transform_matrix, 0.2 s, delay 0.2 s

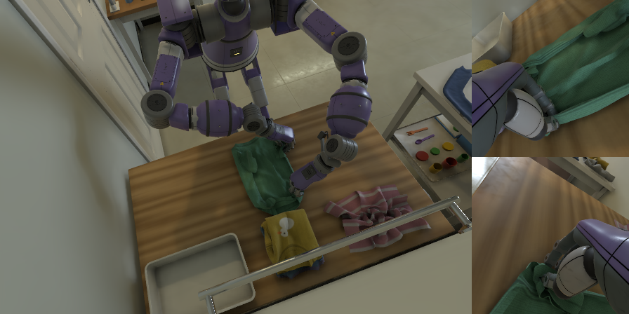R 445 59 14, 0 0 -100, 25 97 0, 0, tips 16 45 121, 23 59 125, 4 56 124, -13 54 122. L 626 56 16, 1 -1 -100, -15 99 -1, 0, tips 15 -44 123, 19 -58 125, 4 -54 123, -13 -52 122. Base. Camera 943 -155 872, -50 3 -86, 25 96 -11
right matrix: -0.969 0.246 0.002 0.445 0.246 0.969 0.000 0.059 -0.002 0.001 -1.000 0.014; gripper: 0.000; thumb: 0.016 0.045 0.121; index: 0.023 0.059 0.125; middle: 0.004 0.056 0.124; ring: -0.013 0.054 0.122
left matrix: -0.989 -0.150 0.008 0.626 -0.150 0.989 -0.005 0.056 -0.007 -0.006 -1.000 0.016; gripper: 0.000; thumb: 0.015 -0.044 0.123; index: 0.019 -0.058 0.125; middle: 0.004 -0.054 0.123; ring: -0.013 -0.052 0.122
base: 0.000 0.000 0.000

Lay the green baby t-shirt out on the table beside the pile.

right matrix: -0.971 0.238 0.001 0.445 0.238 0.971 -0.001 0.056 -0.001 -0.001 -1.000 0.025; thumb: 0.019 0.069 0.109; index: 0.020 0.039 0.117; middle: 0.005 0.049 0.121; ring: -0.013 0.053 0.122
left matrix: -0.989 -0.150 -0.002 0.626 -0.150 0.989 0.004 0.056 0.001 0.004 -1.000 0.022; thumb: 0.019 -0.071 0.108; index: 0.020 -0.039 0.118; middle: 0.005 -0.049 0.121
